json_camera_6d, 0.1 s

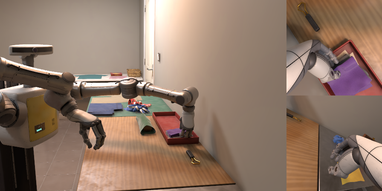R -185 184 991, 16 97 16, 94 -10 -33, 22, tips 15 32 134, 25 69 135, 7 70 135, -12 70 132. L 217 199 1485, -10 55 83, -9 -84 54, 21, tips 15 -32 134, 25 -69 135, 6 -69 135, -11 -70 132. Base. Camera 571, 1 -98 -21
{"right": {"position": [-0.185, 0.184, 0.991], "rotation": [0.308, -0.202, 0.930, 0.938, -0.096, -0.332], "gripper": 0.022, "thumb": [0.015, 0.032, 0.134], "index": [0.025, 0.069, 0.135], "middle": [0.007, 0.070, 0.135], "ring": [-0.012, 0.070, 0.132]}, "left": {"position": [0.217, 0.199, 1.485], "rotation": [-0.990, 0.023, -0.136, -0.094, -0.836, 0.541], "gripper": 0.021, "thumb": [0.015, -0.032, 0.134], "index": [0.025, -0.069, 0.135], "middle": [0.006, -0.069, 0.135], "ring": [-0.011, -0.070, 0.132]}, "base": [0.000, 0.000, 0.000]}

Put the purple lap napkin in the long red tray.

{"right": {"position": [-0.184, 0.184, 0.991], "rotation": [0.308, -0.203, 0.930, 0.938, -0.097, -0.332], "gripper": 0.022, "thumb": [0.015, 0.031, 0.134], "index": [0.025, 0.070, 0.135], "middle": [0.007, 0.070, 0.135], "ring": [-0.012, 0.070, 0.132]}, "left": {"position": [0.219, 0.198, 1.476], "rotation": [-0.990, 0.024, -0.136, -0.096, -0.827, 0.554], "gripper": 0.022, "thumb": [0.015, -0.032, 0.134], "index": [0.025, -0.069, 0.135], "middle": [0.006, -0.072, 0.136], "ring": [-0.011, -0.070, 0.132]}, "base": [0.000, 0.000, 0.000]}
